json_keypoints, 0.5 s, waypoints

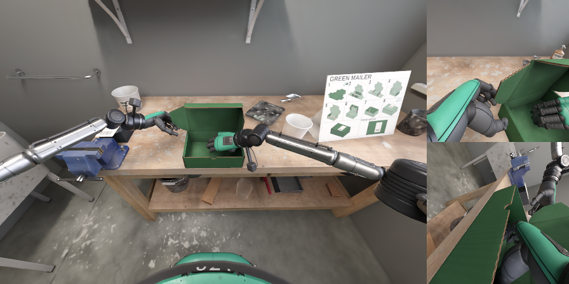R 523 -39 18, 49 2 -87, 2 100 4, 76, tips 15 1 124, 21 92 126, 4 93 125, -12 92 122, -27 92 108. L 562 152 108, -8 -74 -67, -99 13 -2, 35, tips 15 -23 125, 21 -73 125, 4 -71 125, -13 -72 122, -27 -74 109. Base. Head 0 43. Camera 101 0 502, 70 0 -71, 0 -100 0
{"right": {"points": [463.4, -41.7, 122.4, 521.7, -87.3, 16.4, 523.7, 8.9, 19.8], "thumb": [14.9, 0.9, 124.3], "index": [20.9, 91.6, 125.7], "middle": [4.4, 92.6, 125.1], "ring": [-12.4, 92.4, 121.8], "little": [-27.2, 91.6, 108.3]}, "left": {"points": [571.9, 240.5, 188.0, 534.9, 155.1, 107.5, 589.2, 148.0, 108.7], "thumb": [15.2, -22.6, 124.6], "index": [21.3, -73.1, 125.5], "middle": [4.1, -71.4, 125.1], "ring": [-12.7, -71.8, 121.8], "little": [-27.5, -74.3, 109.2]}, "base": [0.0, 0.0, 0.000], "head": [-0.005, 0.748]}

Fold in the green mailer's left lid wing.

{"right": {"points": [464.8, -41.2, 105.8, 521.5, -89.1, 0.0, 523.2, 6.6, 0.9], "thumb": [18.2, 2.3, 124.8], "index": [26.9, 95.5, 124.8], "middle": [4.4, 92.2, 125.1], "ring": [-12.4, 92.5, 121.8], "little": [-27.7, 94.1, 107.2]}, "left": {"points": [520.7, 193.2, 202.7, 510.1, 129.5, 98.1, 562.3, 128.4, 107.0], "thumb": [15.3, -22.2, 123.9], "index": [21.0, -69.3, 125.2], "middle": [4.1, -71.5, 125.6], "ring": [-12.7, -72.5, 121.9], "little": [-27.5, -74.5, 109.2]}}
